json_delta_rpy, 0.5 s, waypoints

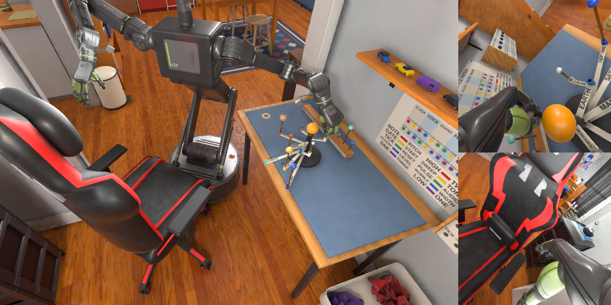R 379 -289 989, 0 0 -100, 100 0 0, 96, tips 15 -12 123, 21 106 124, 4 106 125, -13 107 122, -28 104 102. L 186 694 866, -21 14 -97, -70 -71 5, 0, tips 14 -43 124, 23 -50 125, 6 -52 125, -10 -43 58, -21 -42 53. Base. Camera 1065 530 1604, -64 -21 -74, -30 95 -1

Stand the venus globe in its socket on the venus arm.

{"right": {"position": {"x": 0.2, "y": 0.3, "z": 0.0}, "thumb": {"thumb_x": 0.0, "thumb_y": 0.1, "thumb_z": 0.0}}, "left": {"position": {"x": -0.1, "y": 0.1, "z": -0.5}, "grip": 0.28, "thumb": {"thumb_x": 0.9, "thumb_y": 16.6, "thumb_z": -0.1}, "index": {"index_x": 1.2, "index_y": -19.7, "index_z": -0.9}, "middle": {"middle_x": 0.0, "middle_y": -20.2, "middle_z": -1.2}, "ring": {"ring_x": 0.0, "ring_y": 1.5, "ring_z": 3.2}, "little": {"little_x": 0.5, "little_y": 1.6, "little_z": 2.1}}}
